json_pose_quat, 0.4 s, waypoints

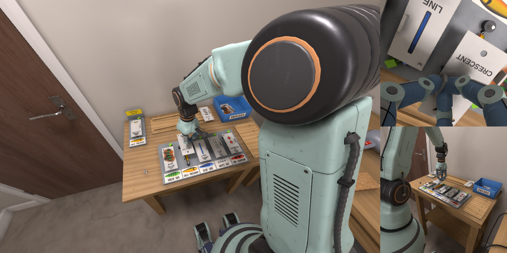R 411 91 79, -2 -2 -100, 1 100 -2, 1, tips 0 -10 146, 5 5 145, -6 5 145. Base. Head -16 50. Camera 48 189 621, 62 -18 -77, -28 -96 0
{"arm": {"position": [0.411, 0.091, 0.079], "rotation": [0.012, -0.004, -1.000, 0.011], "gripper": 0.001, "thumb": [0.000, -0.010, 0.146], "index": [0.005, 0.005, 0.145], "middle": [-0.006, 0.005, 0.145]}, "base": [0.000, 0.000, 0.000], "head": [-0.279, 0.872]}

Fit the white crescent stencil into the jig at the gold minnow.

{"arm": {"position": [0.381, 0.098, 0.051], "rotation": [0.020, -0.004, -1.000, 0.011], "gripper": 0.000, "thumb": [0.000, 0.002, 0.140], "index": [-0.009, -0.005, 0.136], "middle": [0.005, -0.004, 0.137]}, "head": [-0.281, 0.870]}
